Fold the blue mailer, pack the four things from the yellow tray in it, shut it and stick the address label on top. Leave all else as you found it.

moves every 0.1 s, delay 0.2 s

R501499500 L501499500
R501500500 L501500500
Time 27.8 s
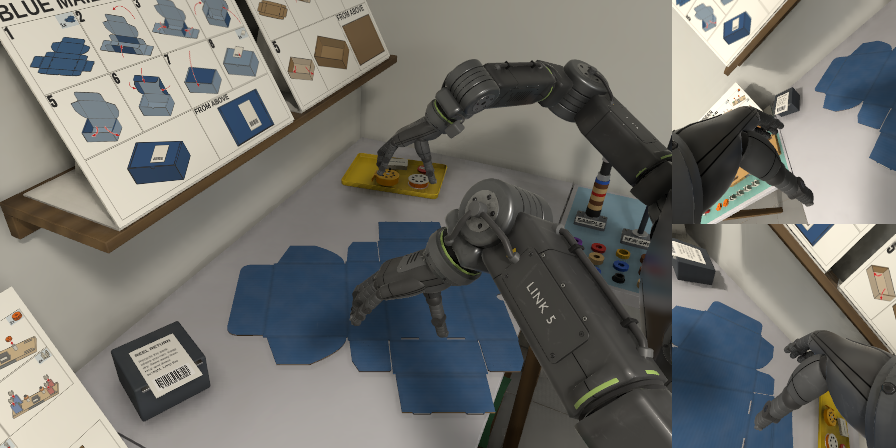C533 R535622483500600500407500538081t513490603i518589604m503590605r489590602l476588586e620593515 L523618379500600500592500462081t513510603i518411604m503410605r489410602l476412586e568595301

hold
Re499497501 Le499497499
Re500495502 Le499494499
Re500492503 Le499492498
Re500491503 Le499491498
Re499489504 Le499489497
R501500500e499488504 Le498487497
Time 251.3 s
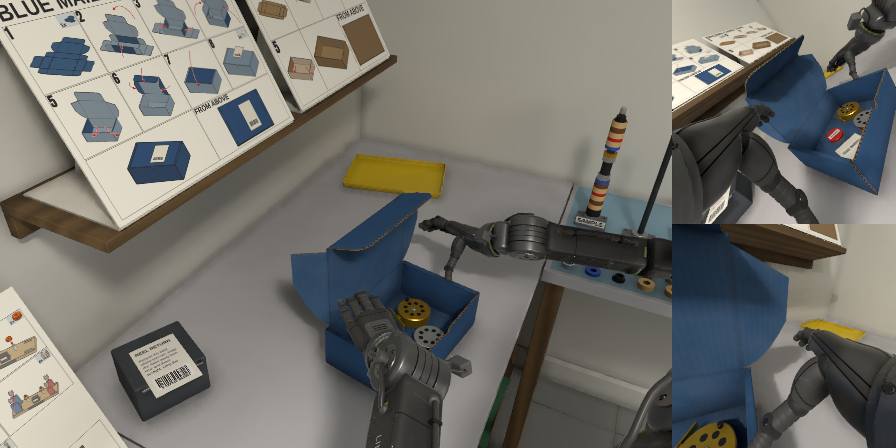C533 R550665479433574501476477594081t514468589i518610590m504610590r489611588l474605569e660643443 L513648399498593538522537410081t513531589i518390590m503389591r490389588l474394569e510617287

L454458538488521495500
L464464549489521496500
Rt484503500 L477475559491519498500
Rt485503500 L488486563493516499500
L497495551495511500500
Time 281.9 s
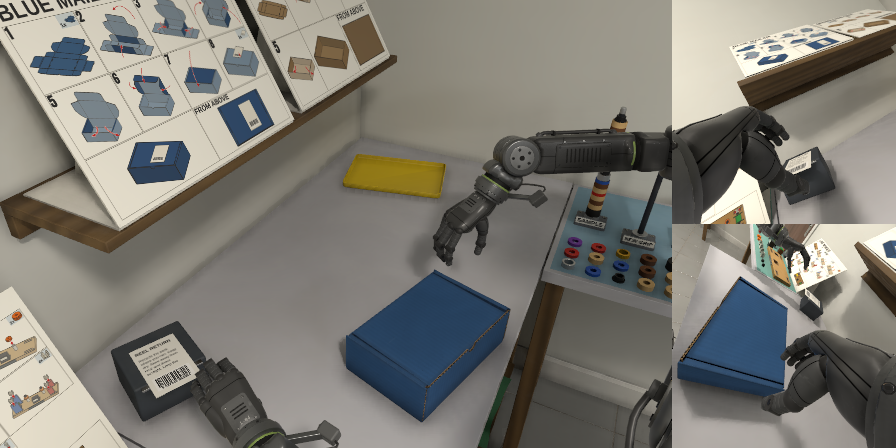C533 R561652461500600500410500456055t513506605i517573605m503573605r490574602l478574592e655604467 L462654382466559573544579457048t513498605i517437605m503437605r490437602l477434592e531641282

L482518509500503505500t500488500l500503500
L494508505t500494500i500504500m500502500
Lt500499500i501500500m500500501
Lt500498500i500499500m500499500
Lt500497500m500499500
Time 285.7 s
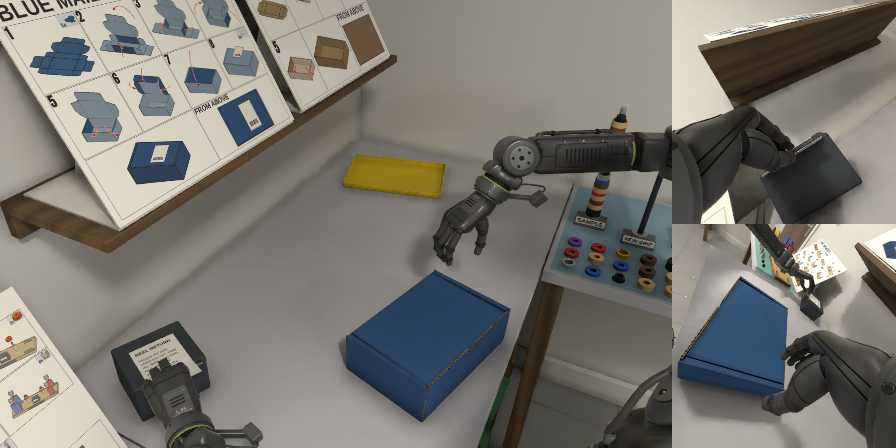C533 R561653461500600500410500456055t513506605i517573605m503573605r490574602l478574592e655604467 L441667401465556575534582455000t513465604i516456605m504455605r489455603l476458592e521641316

L501502499r501507497l501502499
Lt505468479m499511494r501507496
Lr501508496
L501500498
L502490497
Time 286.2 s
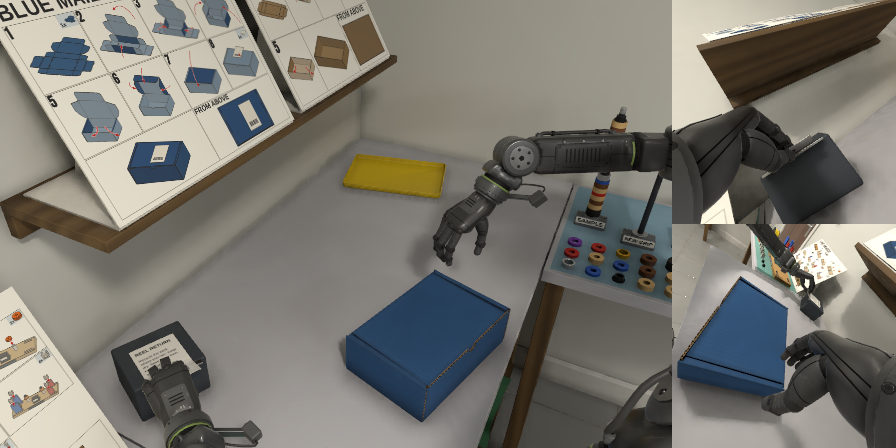C533 R561653461500600500410500456055t513506605i517573605m503573605r490574602l478574592e655604467 L441667401465557574534582454000t513464603i518457605m505455605r489456602l476459592e521641316

L503476495
L506458492
L509443488
L512430485501500500500t504472482i498522488r500501500
L514428484
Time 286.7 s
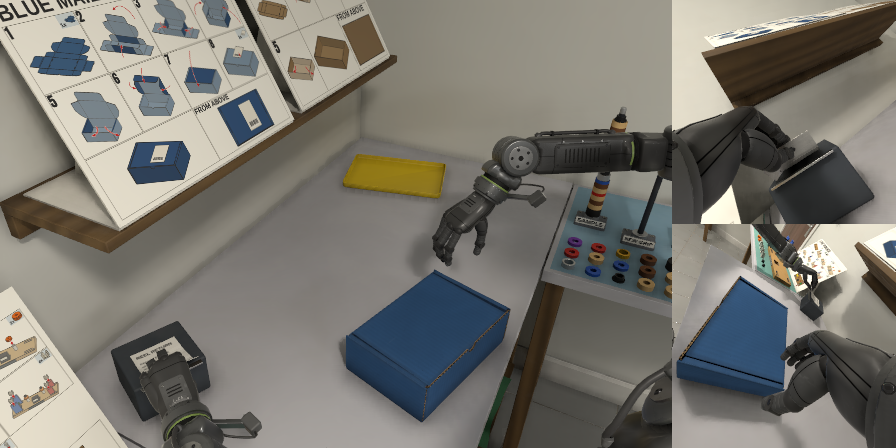C533 R561653461500600500410500456055t513506605i517573605m503573605r490574602l478574592e655604467 L442657399465557574535581454000t513462602i518456605m504455605r490463599l477460591e519639307

L512445488
L509468493
Lt505473483r500501500
L502495499
hold
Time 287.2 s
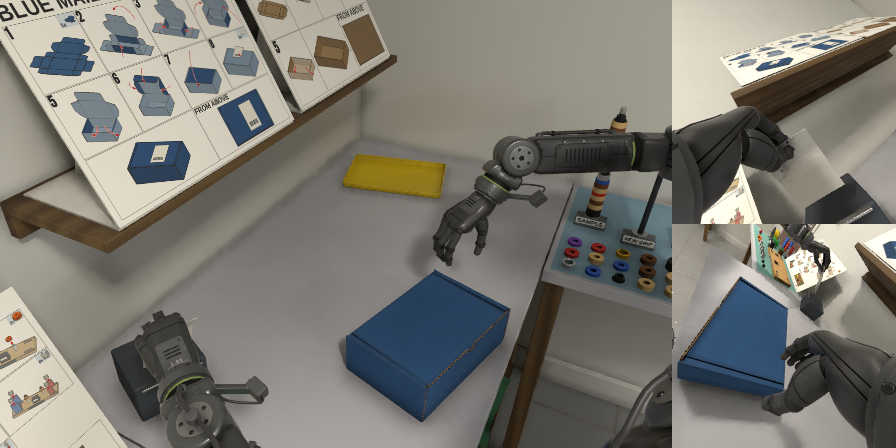C533 R561653461500600500410500456055t513506605i517573605m503573605r490574602l478574592e655604467 L446638395465557574535582454000t513462602i517455606m504455605r490462600l477460591e515629294

hold
hold
hold
L501499499
hold
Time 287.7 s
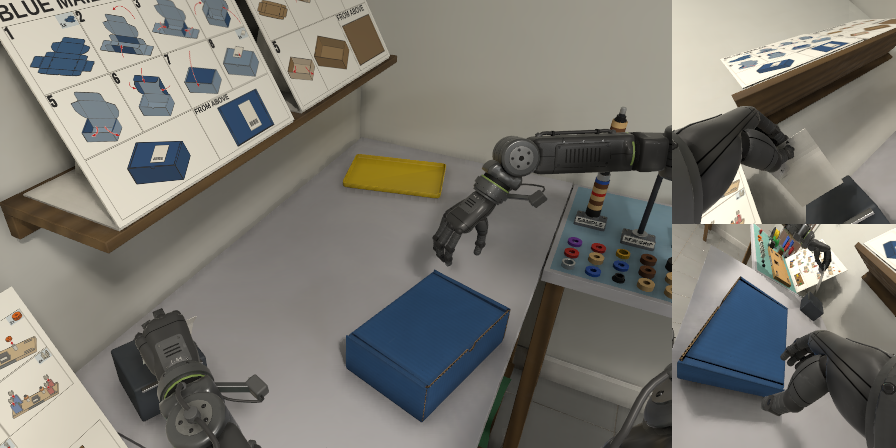C533 R561653461500600500410500456055t513506605i517573605m503573605r490574602l478574592e655604467 L446638395465557574535582454000t513462602i517455606m504455605r490463600l477460591e515629293

L501498499t504473484i498524487m500512493r501501500
hold
hold
hold
L526499510500498501500
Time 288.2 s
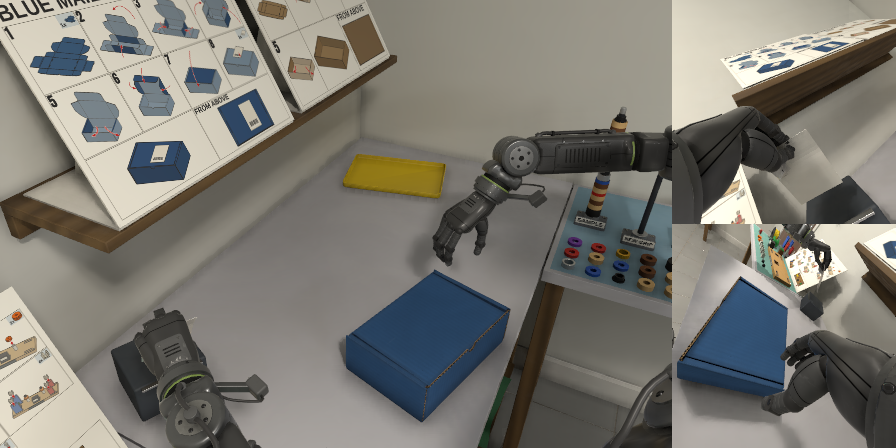C533 R561653461500600500410500456055t513506605i517573605m503573605r490574602l478574592e655604467 L446637395465557574535582454000t513462603i518456606m505455605r491464600l477460591e515629293

L551499520500497501500
L574499528501496501500
L583498530501496501500e521525500
L585498531501496501500e521527507
L585498532501496501500e522528514
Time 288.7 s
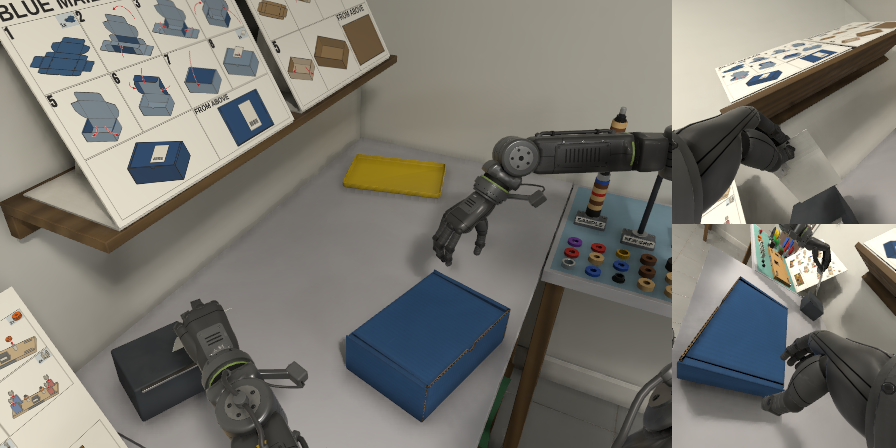C533 R561653461500600500410500456055t513506605i517573605m503573605r490574602l478574592e655604467 L463637402462556573536582456000t513462603i518456606m505455605r491464600l477460591e520635292

L585498532502496501500e525532522
L585498532502496501500
L585498532502496501500
L585498532501496501500
L585498532501496501500e544533543
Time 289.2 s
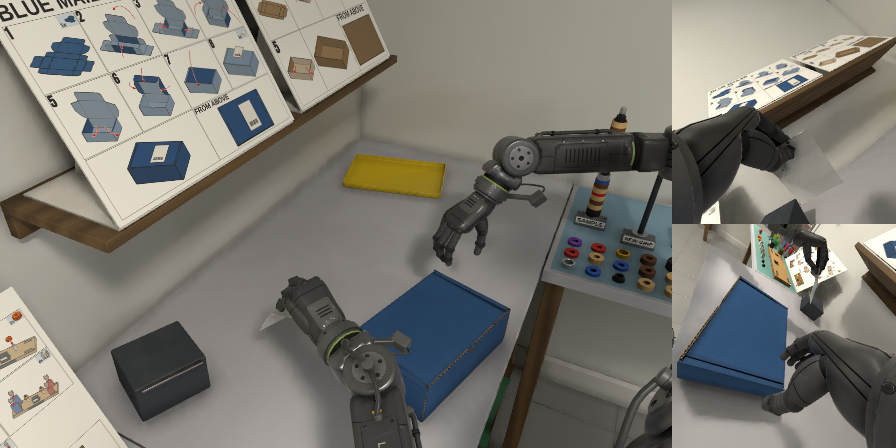C533 R561653461500600500410500456055t513506605i517573605m503573605r490574602l478574592e655604467 L496637415456555572538583459000t513462603i518456606m505455605r491464600l477460591e530647300

L584498531501496501500t505473484m499513492e548530545
L582500530501496501500e552525544
L579503529502497502500e555521541
L572512526503497503500e554516532
L562520522504498504500m500512493e547512523
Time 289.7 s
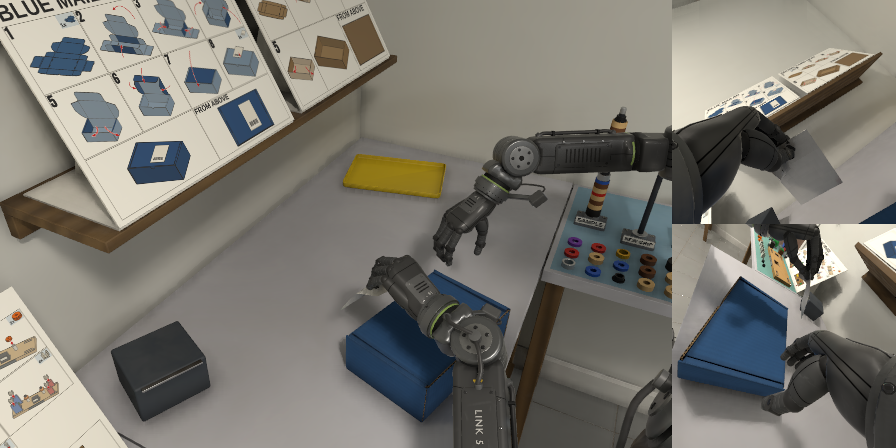C533 R561653461500600500410500456055t513506605i517573605m503573605r490574602l478574592e655604467 L531638428451553569539585463000t514462603i518456606m504456605r491464600l477460591e549659316

L544527512504499504500e533507509
R497499495 L528529503504500504500e519504498
R483500480500497500500 L518528493505500505500m498514491e508502489
R468501463501495500500 L515526487506500506500
R461505452501493500500 L514526484506500507500
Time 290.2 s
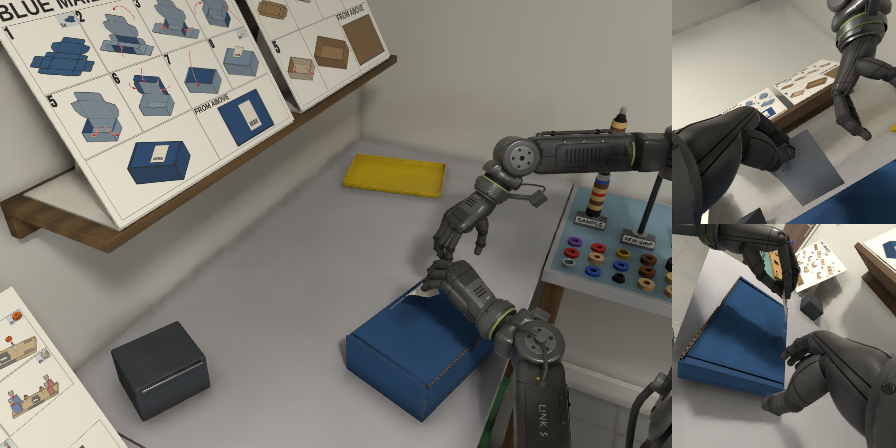C533 R560653460500600500410500456055t513506605i517573605m503573605r490574602l478574592e654604467 L545646432447547571535588468000t514462603i518456606m506456605r491464600l477460591e562662320

R462509451501494500500e456510497 L514527484506501507500t505473484i497523486m501511494
R472516457500495500500e466510496 L514529485506501506500m502509495
R482521466 L513529487505501505500
R491525476 L509522491504501504500
R496524484 Lm499512492
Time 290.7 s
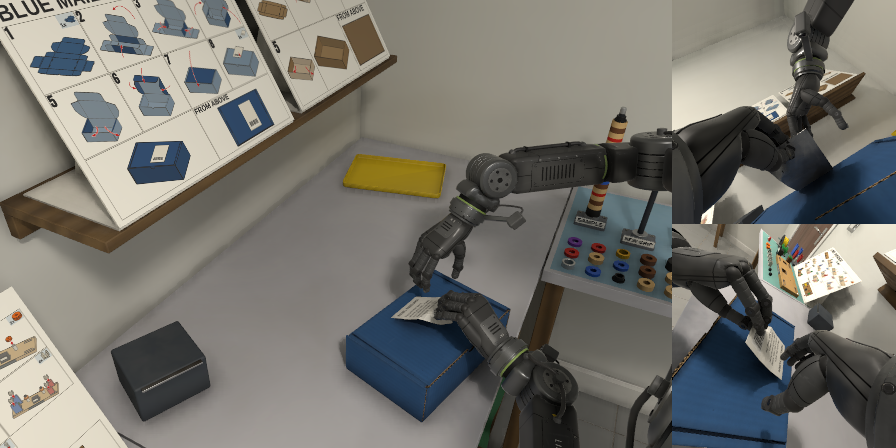C533 R547657444501600500414501449055t513506605i517573605m503573605r490574602l478574592e639608466 L550657427443536574527593475000t514463603i518456605m505456605r491464600l477460591e562663315

R499522491 L502505498501500501500
R500518495
R501512498 Lm500511494
hold
R501504499
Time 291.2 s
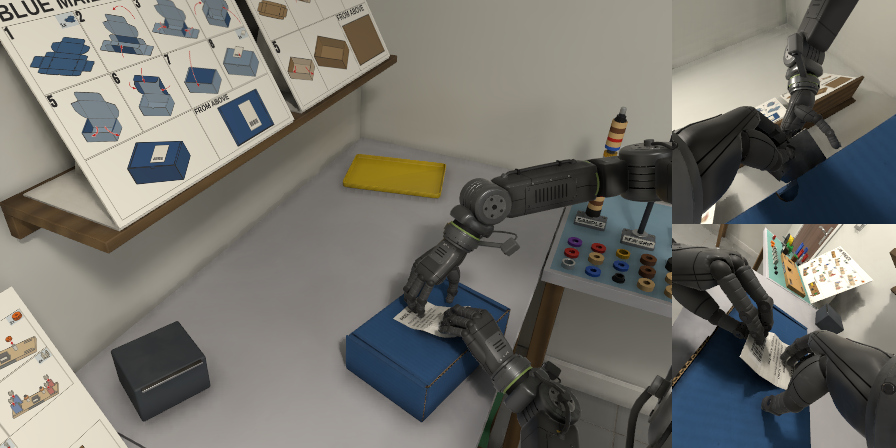C533 R546665440500600500414500449055t513506605i517573605m503573605r490574602l478574592e638612465 L552660426443533575525594477000t514463603i518456605m504456605r491464600l477460591e562663314

L500499499t503474484m499512492
hold
hold
Lm502509495
Rm501501502
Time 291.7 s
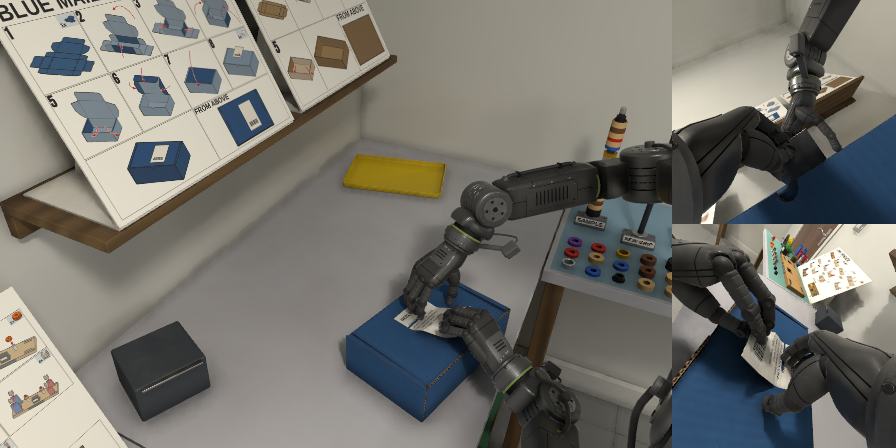C533 R546665440499600500414499449055t513506605i517573605m503573604r490574602l478574592e638612465 L552660426443534575525594477000t514463603i518456605m501457604r491464600l477460591e562663315

L499500498
L499500499
Lt504474485i497524486m500511494
Rm500502502 L499500499
Lm499512493
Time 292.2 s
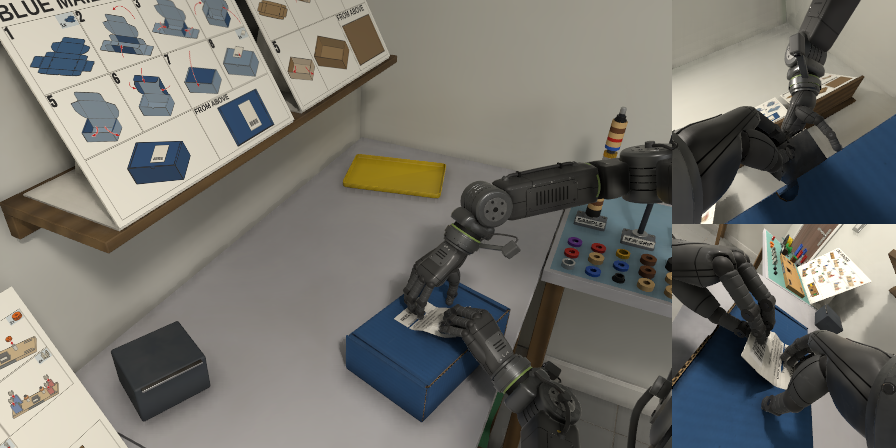C533 R546665440499600500414499449054t513506605i517573605m503573605r490574602l478574592e638612465 L552660426443534575525594477000t514463603i518456605m505456605r491464600l477460591e562663315

Lt503474485m497513491
hold
Lt502480490i498518490m499510494
Rm501503501 L499498499t501493497i499506497m501503498
L499496499t501500500i500499500m503499500r500499500l500499500
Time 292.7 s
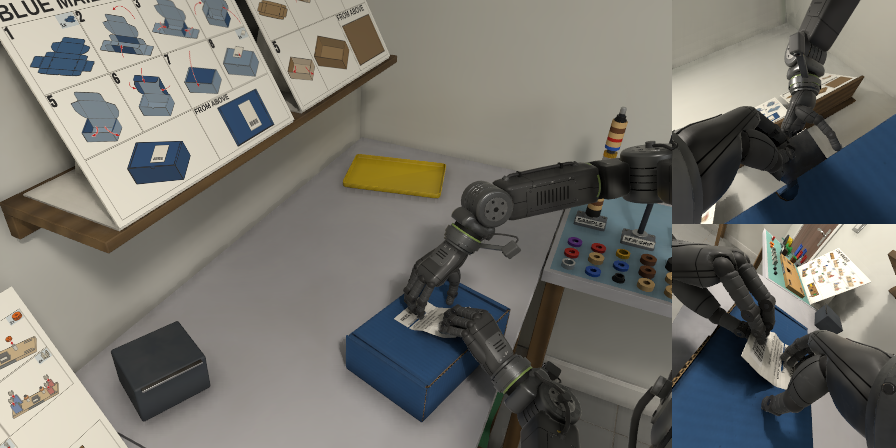C533 R546665440499600500414499449055t513506605i517573605m503573605r490574602l478574592e638612465 L552660426443534575525594477000t514463603i518456605m502457604r491464600l477460591e562663314

L499495499t501501500i501499500m504499500r500498500l500498500
L499494499t500502500i500499500m501498500r500497500l500497500
L500495499t500502500i500498500m501498500r500497500l500497500
Lt500505500i500493500m501494500r500492501l498493500
Lt499510500i500491500m500492500r499486502l500489500
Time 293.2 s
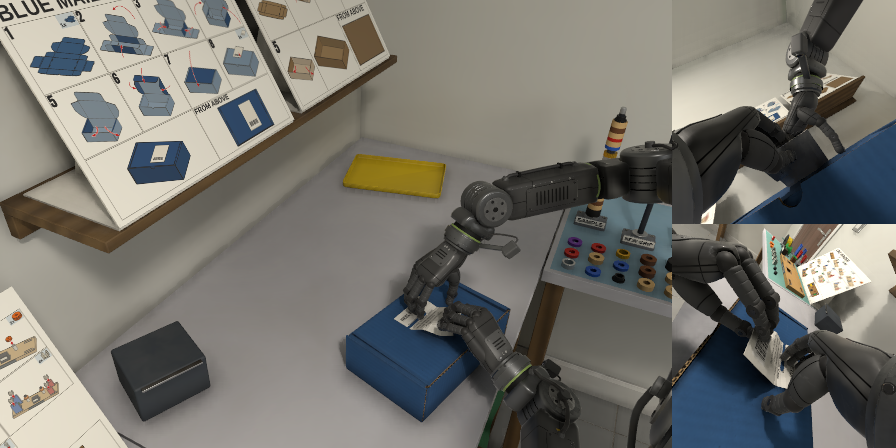C533 R546665440499600500414499449055t513506605i517573605m504573605r490574602l478574592e638612465 L551659426443534575525594477001t514467604i518453605m506453605r491460600l477457591e561663314

Lt498511500i500493500m498494500l500490500
Rm500504502 Lt498510501m498496501r499491501l500493501
Lt498507501l500495500
Ll500497500
Lt498501500
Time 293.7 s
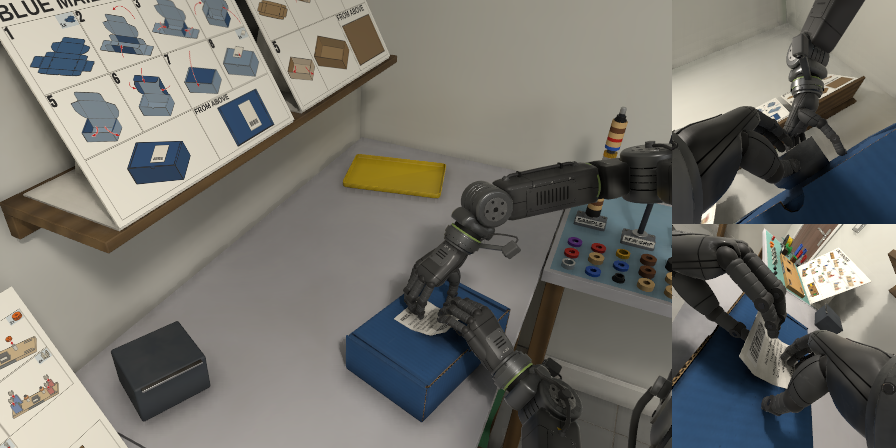C533 R546665440499600500414499449055t513506605i517573605m503573605r490574602l478574592e638612465 L551658426443534575525594477022t513480604i518445605m504446605r490446602l477445592e562663314

hold
Lt498498500m499500500
Lt498498500
Lt498497500
hold
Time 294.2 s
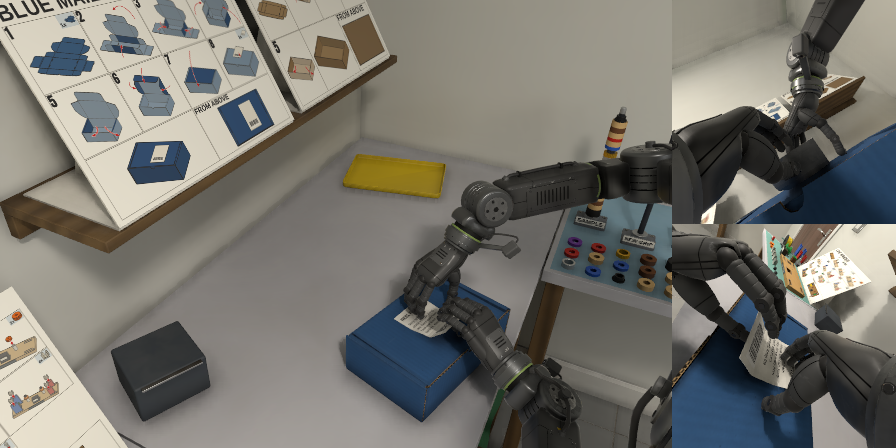C533 R546665440499600500414499449055t513506605i517573605m503573605r490574602l478574592e638612465 L551658426443534575525594477022t513480605i518445605m503446606r490445602l477443591e562663314

Lt498498500
Lt498498500
hold
Lt499499500
Rm500505502 Lt501499500
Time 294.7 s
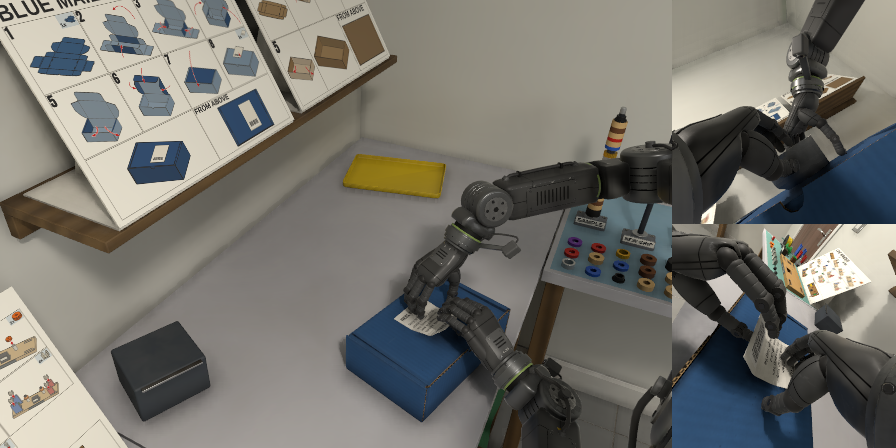C533 R546665440499600500414499449055t513506605i517573605m503573605r490574602l478574592e638612465 L551658426443534575525594477018t511476605i518445605m503446606r490445602l477443591e562663314

hold
Lt501500500
L501500498t501503500i500497500m500497500r500497500l500497500
Rm501505501 L506499493t501509500i500492500m500491500r500491500l500492500
L512498487t500511500i500490500m500489500r500490500l500491500
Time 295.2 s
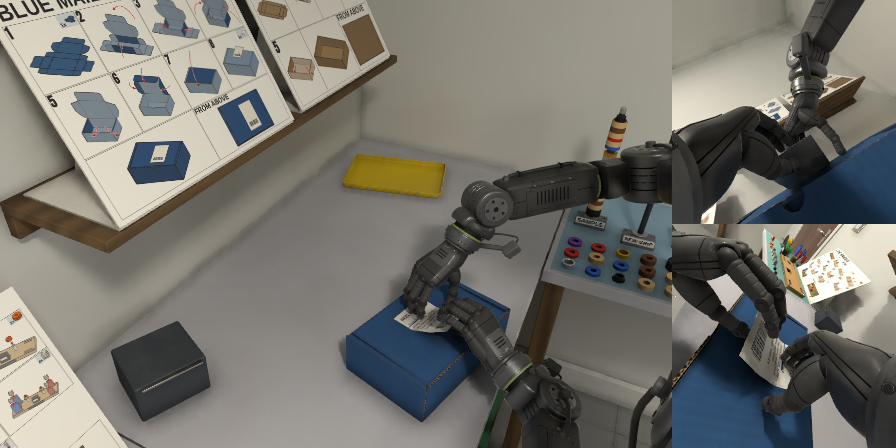C533 R546665440499600500414499449055t513506605i517573605m503573606r490574602l478574592e638612465 L551658426443534575525594477019t512476605i518445605m503445606r490445602l477443591e562663314

L517498482t500508500r500492500l500493500
L516496478l500496500
L503487469499501499500
L487479461497503499500
Rm500505501 L468475457495507497500
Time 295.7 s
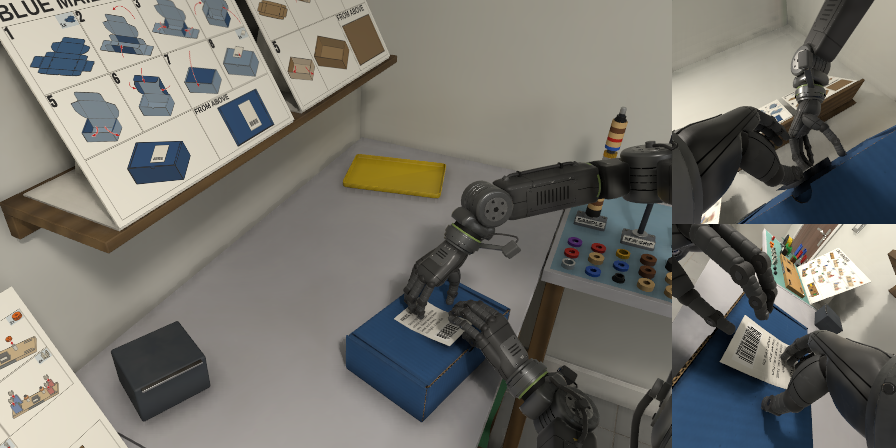C533 R546665440499600500414499449055t513506605i517573605m504573605r490574602l478574592e638612465 L556657419443534575525594476040t512487605i518435605m503434606r490434602l477433592e563663308

L455476458493512496500
L444480462490516495500
R502504498 L438483466488519495500e428449448
R507504493 L434485470487521494500e424435452
R512504488 L432486472486522493500e427424457
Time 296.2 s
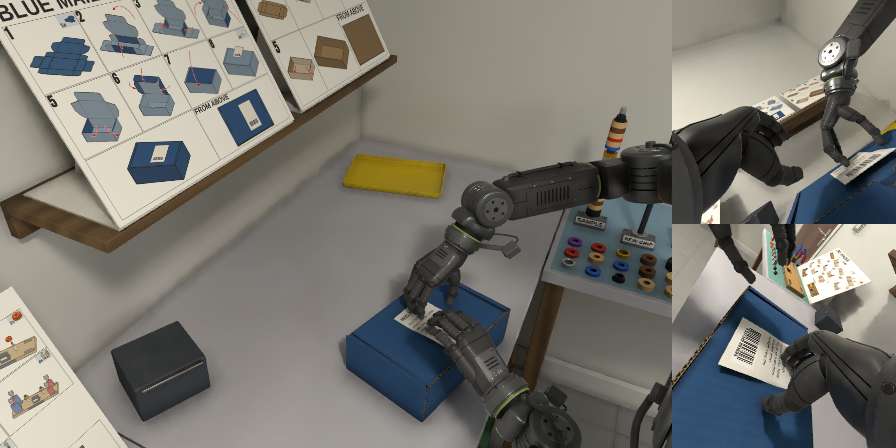C533 R546665440499600500414499449055t513506605i517573605m503573605r490574602l478574592e638612465 L540650404458545578525589462040t512487605i518435605m503434606r490434602l477433592e546652287

R517504483m501505502 L430487472485522493500e438419461
R519504482m501503502 L435487473486520493500e454425468
Ri501499500m502500501 L453490480490514495500
R510505492m502498501 L474493488
Rm503496501
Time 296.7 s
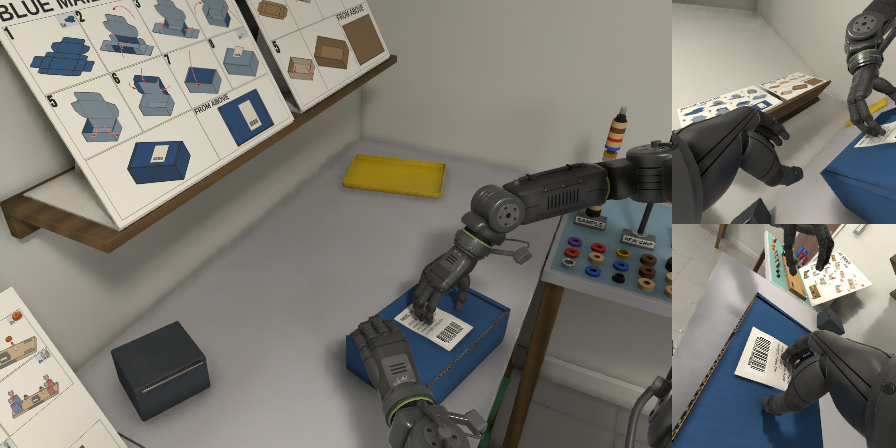C533 R551665435498600500414498449058t513506605i517574605m502580606r490574602l478574592e642612465 L516646394485562577519578440040t512487605i518435605m503434606r490434602l477433592e523624273

Rm503494501
Rm503493501
Rm503492501
Rm502491500
Rm502490500
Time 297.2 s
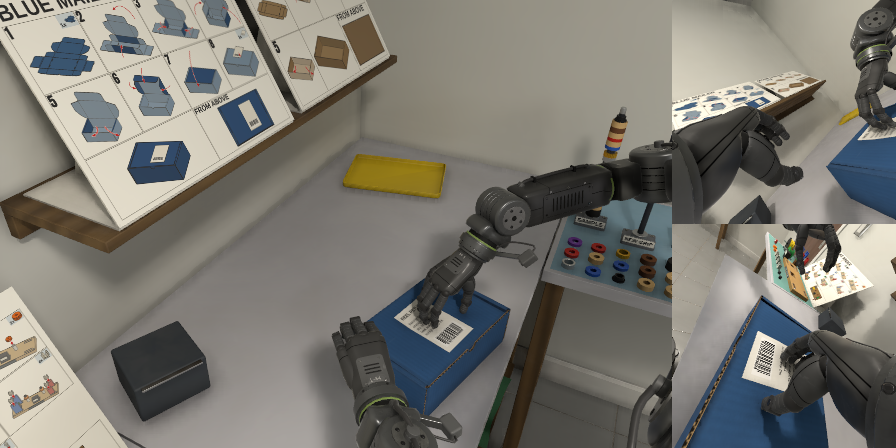C533 R551665434498600500414498449058t513506605i518573605m503579606r490574602l478574592e643612465 L513645393487564576518577438040t512487605i518435605m503434606r490434602l477433592e522622272

Rm502490500 L502500501
Rm501490500
hold
Rm500492500 L502500501
Rm500492501
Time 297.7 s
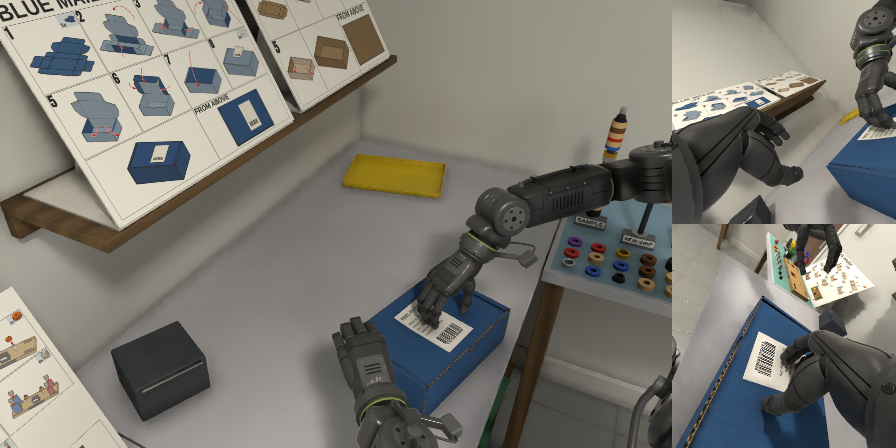C533 R552665434499600500414499449055t513506605i518573605m505574605r490574602l478574592e643612465 L513645393487564576518577439040t512487605i518435605m503434606r490434602l477433592e522622272

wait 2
R504504500m499493500
R508504496m499494500
R513504491
R517504487
R519504484m500497501
R520504483m501499501
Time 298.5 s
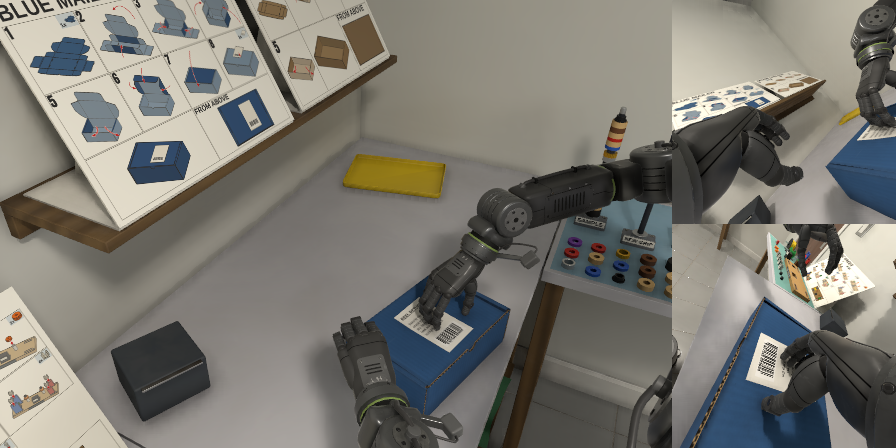C533 R553666432499600500414499449053t513506605i518573605m503569605r490574602l478574592e644612465 L513645393487564576518577438040t512487605i518435605m503434606r490434602l477433592e522622272

R519504483m501501502
R515503487m501503502
Rm501504502
Rm501505502
Rm501506501
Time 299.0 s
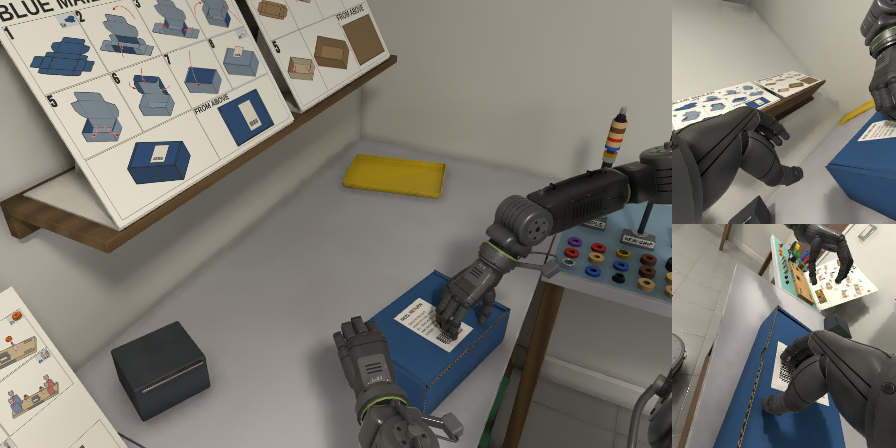C533 R559666427499600500414499449052t513506605i518573605m503568605r490574602l478574592e648612465 L513645393487564576518577438040t512487605i518435605m503434606r490434602l477433592e522622272

Rm501506501
Rm502507501
Rm502507501
Rm502508502
R502501501t500497500i500502500m501510501r500502500l499503499
R508488507500502499500t500492500i500508500m501517501r500507500l499507498
R514474515500504499500i500507500m501519500r500507500
R523465527501507499500m500511500l500505498
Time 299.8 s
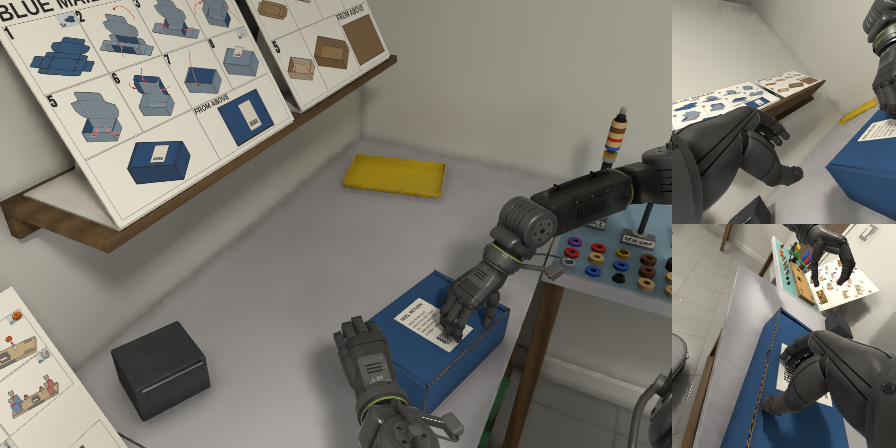C533 R560666426499600500414499449057t513504605i518574605m504573605r490575602l477575592e649612465 L513645393487564576518577438040t512487605i518435605m503434606r490434602l477433592e522622272

R532463536500510500500m499498500
R539467543500512500500m499493500
R542471548500514500500
R544473551500514499500
R545475552500515499500m500499500
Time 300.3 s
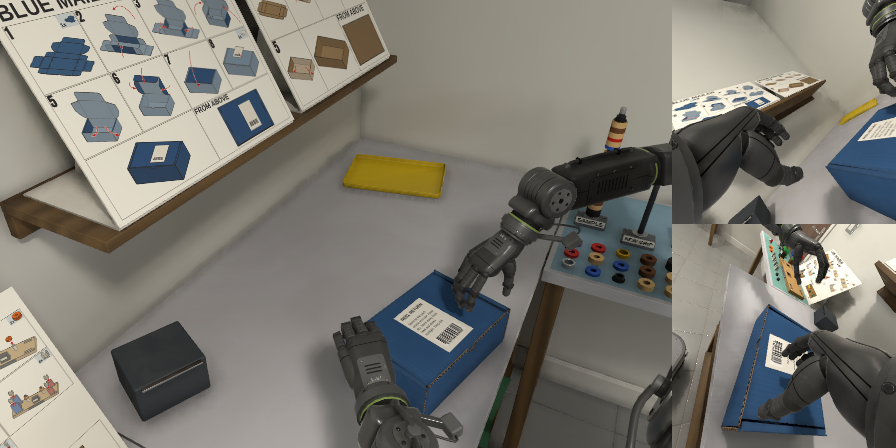C533 R570654438499600500409499459071t513498605i518580605m504583606r489581602l477582589e665602465 L513645393487564576518577438040t512487605i518435605m503434606r490434602l477433592e522622272

R545475552500515499500
R543476549500514500500
R532482536500510500500
hold
hold
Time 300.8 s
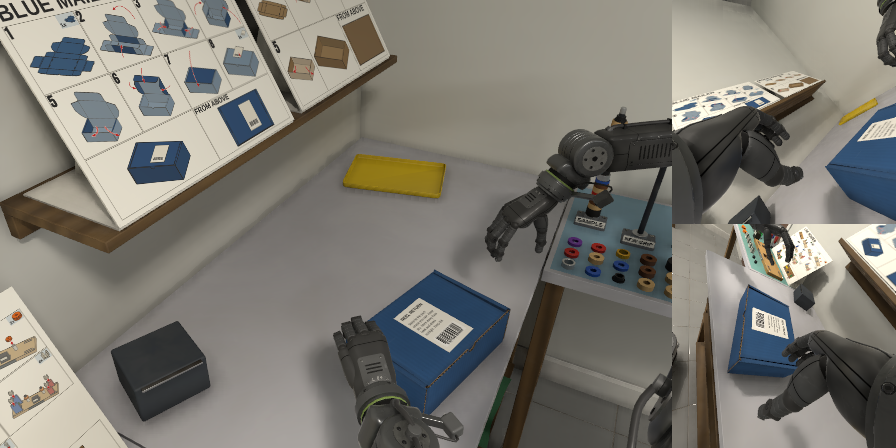C533 R587644458500600500403500478070t513498605i518580605m504581605r489581602l477582589e684592459 L513645393487564576518577438040t512487605i518435605m503434606r490434602l477433592e522622272

hold
hold
hold
R501499499
hold
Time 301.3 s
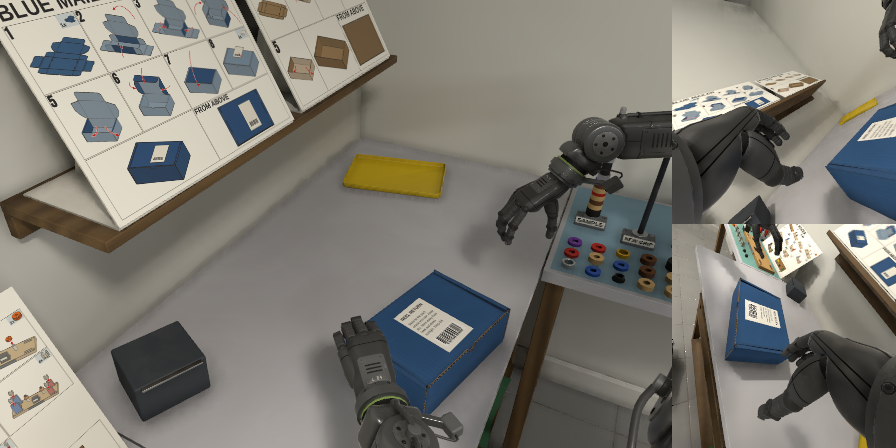C533 R590642462500600500402500481070t513498605i518580605m504581605r489581602l477582589e686592458 L513645393487564576518577438040t512487605i518435605m503434606r490434602l477433592e522622272

hold
hold
hold
hold
hold
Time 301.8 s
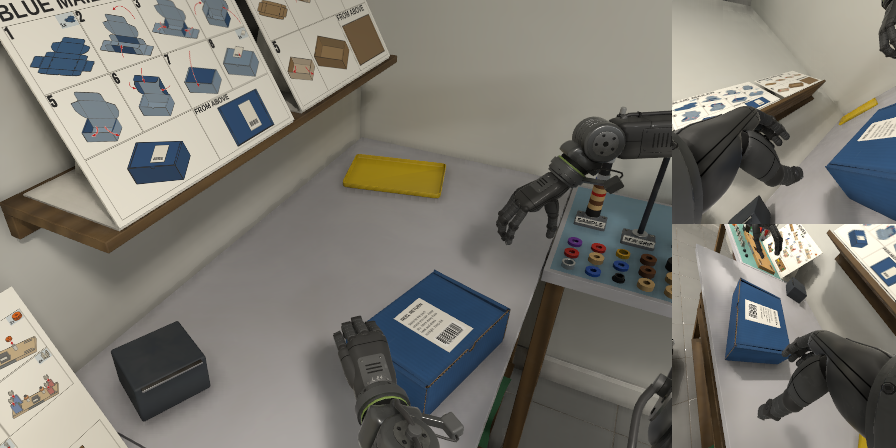C533 R590642462500600500402500481070t513498605i518580605m504581605r489581602l477582589e686592458 L513645393487564576518577438040t512487605i518435605m503434606r490434602l477433592e522622272

hold
hold
hold
hold
hold
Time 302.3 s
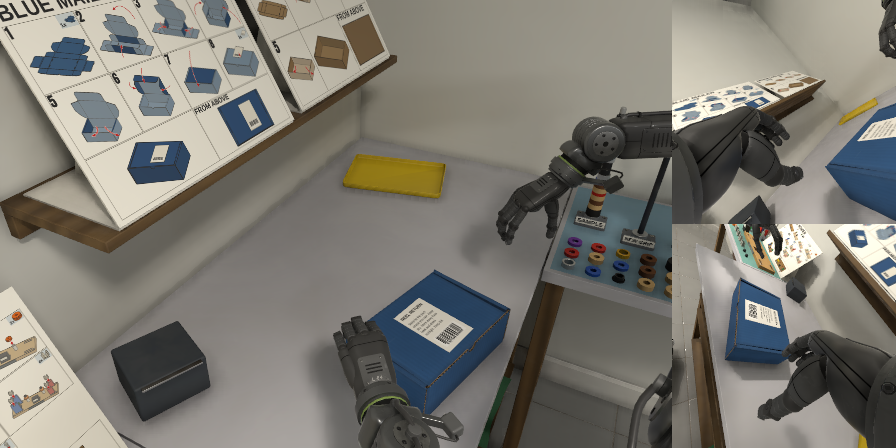C533 R590642462500600500402500481070t513498605i518580605m504581605r489581602l477582589e686592458 L513645393487564576518577438040t512487605i518435605m503434606r490434602l477433592e522622272

done
